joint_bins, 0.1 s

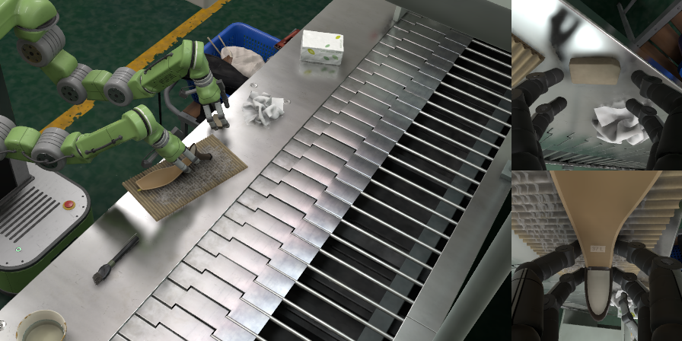R joints -23 68 9 52 156 127 5, 687 155 837, 26 49 -83, -94 34 -9, 24, tips 18 -19 147, 18 21 146, -18 20 148, -18 -17 148. L joints 14 40 54 44 63 -160 -4, 649 376 831, 31 21 -93, -56 83 0, 72, tips 18 44 147, 18 -43 147, -18 -44 147, -18 43 147. Torso joints 357. Camera 1450 -866 2230, -31 59 -74, 84 54 8

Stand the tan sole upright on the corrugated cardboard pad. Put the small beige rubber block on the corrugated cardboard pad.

128 127 128 129 129 128 127 17 128 128 128 128 128 128 128 128 128 128 128 128 128 127 126 130 126 130 127 150 128 128 128 128 128 128 128 128 128 128 128 128 128
